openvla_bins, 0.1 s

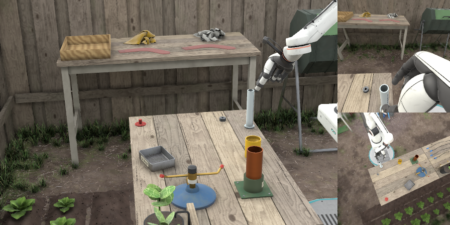R 381 -118 2049, -47 76 45, 26 -36 89, 36, tips 22 27 176, 21 106 178, 9 62 105, -14 57 94, -30 55 84. Base. Camera 890, -3 -92 -38

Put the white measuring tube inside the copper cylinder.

129 126 132 128 131 129 66 128 128 128 128 128 128 128 128 128 128 128 128 128 128 128 128 128 128
